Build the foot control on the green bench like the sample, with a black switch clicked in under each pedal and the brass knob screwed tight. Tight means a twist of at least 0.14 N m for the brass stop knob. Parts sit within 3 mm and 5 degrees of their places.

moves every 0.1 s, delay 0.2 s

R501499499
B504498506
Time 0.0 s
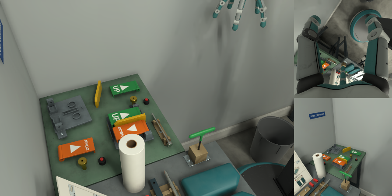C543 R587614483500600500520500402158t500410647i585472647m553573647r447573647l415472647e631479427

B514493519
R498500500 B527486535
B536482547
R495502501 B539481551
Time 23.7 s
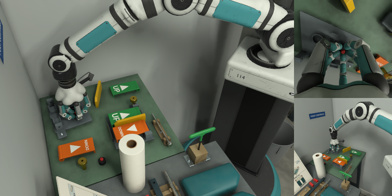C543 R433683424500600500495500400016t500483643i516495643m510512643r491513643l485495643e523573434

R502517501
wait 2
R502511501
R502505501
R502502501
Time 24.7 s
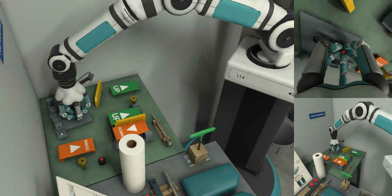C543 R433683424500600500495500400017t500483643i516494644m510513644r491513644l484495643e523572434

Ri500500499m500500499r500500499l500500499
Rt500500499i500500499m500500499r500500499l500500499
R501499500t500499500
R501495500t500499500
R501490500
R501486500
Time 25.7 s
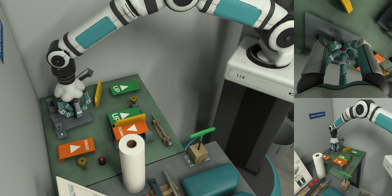C543 R434678424500600500495500400023t500479644i519494644m512515644r489516644l481494644e524569434

Rt500497501
Rm501502501r499502501
hold
hold
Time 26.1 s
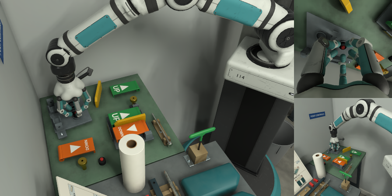C543 R434678425500600500495500400035t500475646i524492646m515520646r485521646l476492646e524569434

R501502500t500503500i498501500m498498500r502498500l502501500
R501505500t500503499i496501498m497496498r503496498l504501498
R502504500t500513494i482506491m489484491r511484491l518506491
Rt500501501i499500501m500499501r500499501l501500501
Rt500500502i500500503m501501503r499501503l500500503
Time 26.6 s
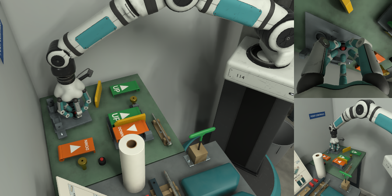C543 R434680425500600500495500400022t500480644i518494643m511515644r489515644l482494643e524570434

Rt500499503m502503504r498503504
Rt500503501i498500502m499498502r501498502l502501502
Rt500505500i496501500m497497500r502497500l504501500
Rt500509495i488504493m492490493r508490493l512504493
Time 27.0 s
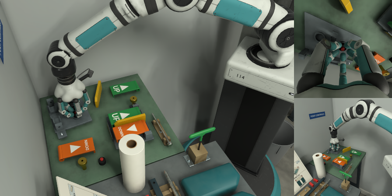C543 R434680425500600500495500400021t500482647i518494647m511515647r489515647l482494647e524570434

Rt500520487i472509480m483477480r517477480l528509480
Rt500501500i498501499m499498499r501498499l502501499
Rt500501500i497501499m498497499r502497499l502501499
Rt500497502i503500502m502502502r498502502l497500502
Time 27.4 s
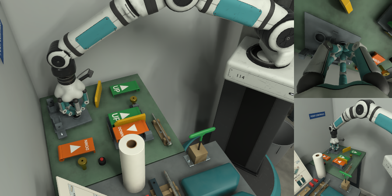C543 R434680425500600500495500400007t500488644i510496644m506509644r493509644l490496643e524570434

R501499501
R501502501t500499500m501500500
R501504500t500499501i503499502m502502502r498502502l497499502
R501504500t500502501i499500502m501501502r498503502l500500502
R501505500m502503502l501500502
R502508500t500504501i496502501l499500502
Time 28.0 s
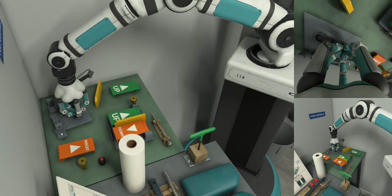C543 R433680425500600500495500400010t500486646i513495646m508510645r492510645l488496645e523571434

R502510500t500504500i495502499l496499501
R502513500t500505500i494502499
R502516500t500501499i493502499
R501518499i493502500
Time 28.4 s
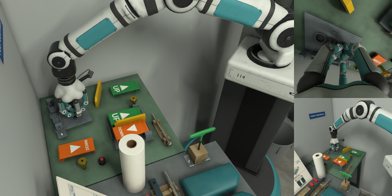C543 R434681425500600500495500400011t500489647i512497647m507511645r490513647l488497645e523571434

R501519499t500503499m501500501r501498499l500499500
R500520499t500515491i481506486m492486490r512484488l518505489
Rt500526482i468510471m482473475r522472474l532510475
Rt500531474i461512458m477468464r526466462l540512463
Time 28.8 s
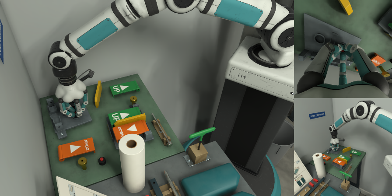C543 R434681425500600500495500400011t500490647i509498647m508512646r489513647l485495646e523571434

Rl539513463
R499519499501500499500
hold
hold
R500513499
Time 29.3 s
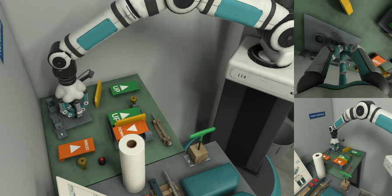C543 R434681425500600501495501400009t500491646i509497647m508511645r490512646l486495646e523572434

R500507499i461513459m477469465
R500503499t500523482i468510471m481474475r521472473l532511474
R500499499t500508494i487504490m491488492r512486491l516506491
R499495499t500493500i505498499m501502500r501500499l499500500
